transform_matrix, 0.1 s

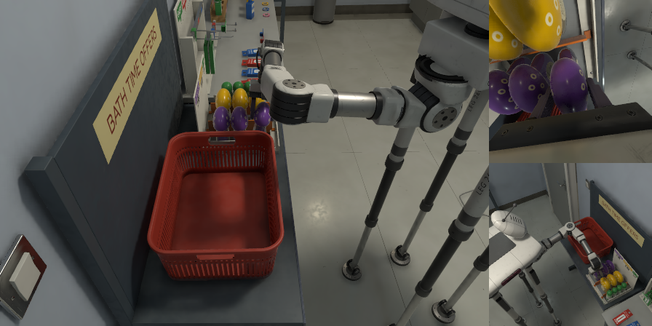R 535 -390 123, 18 12 -98, -93 34 -13, 59. Base. Camera 908 552 839, -22 -70 -68, -95 33 -2
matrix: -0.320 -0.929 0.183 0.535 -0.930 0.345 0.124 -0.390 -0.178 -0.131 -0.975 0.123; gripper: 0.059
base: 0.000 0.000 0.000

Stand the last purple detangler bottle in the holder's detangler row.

matrix: -0.320 -0.929 0.184 0.538 -0.931 0.345 0.123 -0.391 -0.178 -0.132 -0.975 0.110; gripper: 0.054
